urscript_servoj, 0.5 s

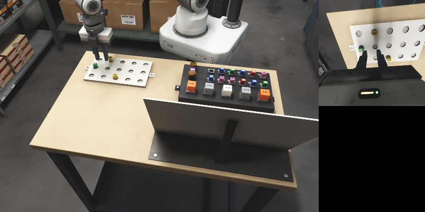R joints 24 21 119 0 40 -46, 469 -180 70, 0 1 -100, -37 93 0, 27. Torso joints 483. Base. Camera 1002 433 679, -54 -36 -76, -53 85 -2
servoj([0.4172, 0.3701, 2.0725, 0.0084, 0.7002, -0.8076])
rq_move(193)
set_torso([0.483])
set_base([0.000, 0.000, 0.0000])

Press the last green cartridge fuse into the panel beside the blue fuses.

servoj([0.4701, 0.4522, 1.9986, 0.0006, 0.6873, -0.8550])
